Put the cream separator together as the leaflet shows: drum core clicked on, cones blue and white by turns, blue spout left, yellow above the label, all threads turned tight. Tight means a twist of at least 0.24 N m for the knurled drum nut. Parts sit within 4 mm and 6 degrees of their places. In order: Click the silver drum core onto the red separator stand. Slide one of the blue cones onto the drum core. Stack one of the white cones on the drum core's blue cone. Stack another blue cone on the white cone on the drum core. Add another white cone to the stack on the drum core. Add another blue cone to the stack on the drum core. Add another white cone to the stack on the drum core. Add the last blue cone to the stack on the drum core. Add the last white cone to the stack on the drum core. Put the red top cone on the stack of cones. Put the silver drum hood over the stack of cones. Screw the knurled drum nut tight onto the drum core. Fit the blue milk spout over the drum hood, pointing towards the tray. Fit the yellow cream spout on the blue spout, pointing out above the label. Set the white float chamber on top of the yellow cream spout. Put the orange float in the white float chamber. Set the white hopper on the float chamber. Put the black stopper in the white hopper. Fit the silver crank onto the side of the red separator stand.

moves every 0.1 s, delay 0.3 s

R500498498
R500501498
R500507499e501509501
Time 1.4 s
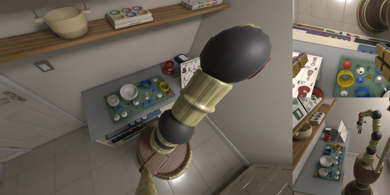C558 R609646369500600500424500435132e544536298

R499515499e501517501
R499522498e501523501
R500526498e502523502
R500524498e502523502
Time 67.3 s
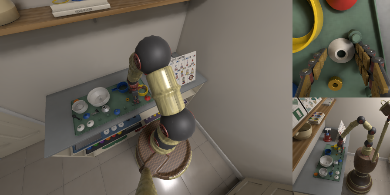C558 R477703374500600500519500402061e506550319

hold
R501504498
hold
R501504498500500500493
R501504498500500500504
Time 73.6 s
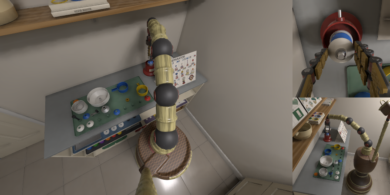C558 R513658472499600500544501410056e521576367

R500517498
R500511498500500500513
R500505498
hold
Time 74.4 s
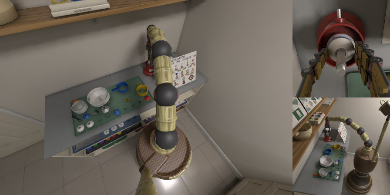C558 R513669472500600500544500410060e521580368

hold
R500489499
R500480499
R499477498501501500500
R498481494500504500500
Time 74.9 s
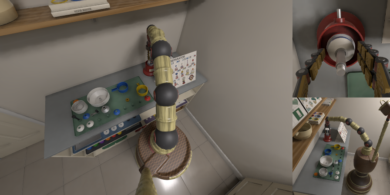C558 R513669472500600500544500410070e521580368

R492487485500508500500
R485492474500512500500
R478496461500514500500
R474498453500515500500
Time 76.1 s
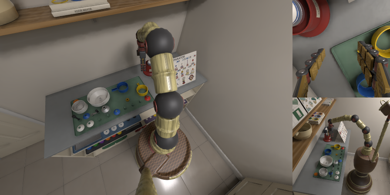C558 R493663438501600501505501400069e513555341

R472507451499511500500
R472507451499511500500
R472507451499511500500
R472507452499510501500
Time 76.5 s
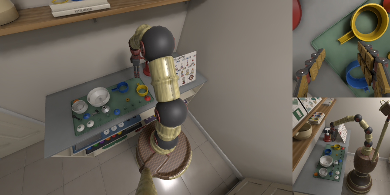C558 R481666418500600501488501401069e510549329

R472508452499510501500
R473508452499511501500
R473509452499511501500
R473509452499511500500
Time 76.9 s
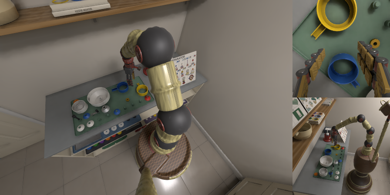C558 R469670399500600501473501404069e508545318

R473510452499511500500
R473511453499511501500
R473513453499512501500
R473513454500513501500
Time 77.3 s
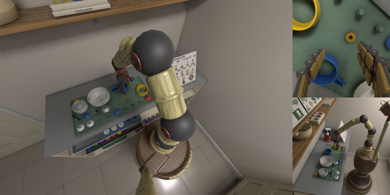C558 R457674379501600501458501409070e505543309

R474516454499513501500
R475518456499513501500
R479520463499514501500
R484520472499513501500
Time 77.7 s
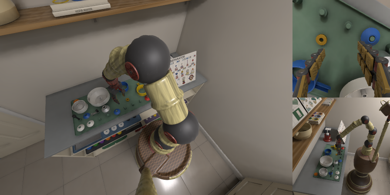C558 R445680360501600501442501418069e502543303

R492518484499509501500
R497514494499505501500
R500507500
R501502501
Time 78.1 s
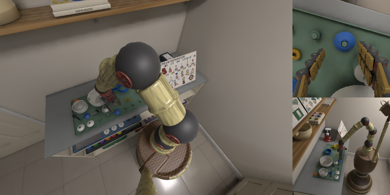C558 R436688344501600501427501431069e496545301

hold
hold
hold
hold
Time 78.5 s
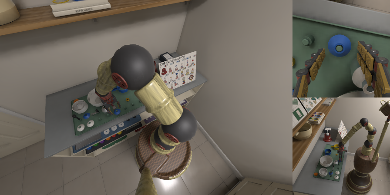C558 R435693343500600500424500435070e494546302

R502499501
hold
R502499501
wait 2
R503503500
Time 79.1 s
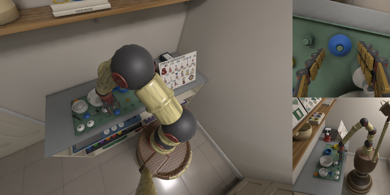C558 R435693343500600500424500435069e494547302

R504508500
R504513499
R502514500
R501512500
R501509500
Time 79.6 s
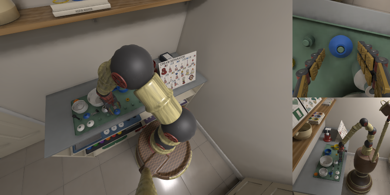C558 R436695343500600500424500435069e493547303

R502504499
hold
hold
R501498500500500500481
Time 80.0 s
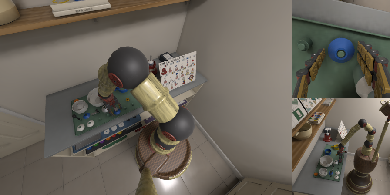C558 R436701343500600500424500435070e490550305

hold
hold
R501499500
hold
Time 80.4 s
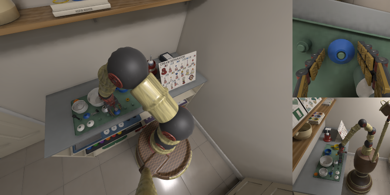C558 R436701343500600500424500435069e490550305

hold
hold
hold
R501498500500500501493
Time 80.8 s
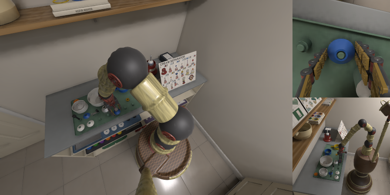C558 R436701343500600500424500435057e490550305

R501498500500500501504
hold
hold
hold
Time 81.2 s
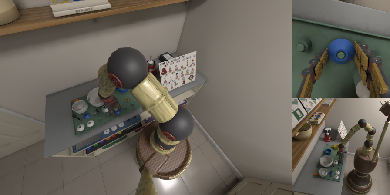C558 R436701343500600500424500435056e490550305

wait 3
R502490500
R502481500500499500500
R503477503500496500500
R506479508500493500500
R513477521500490500500
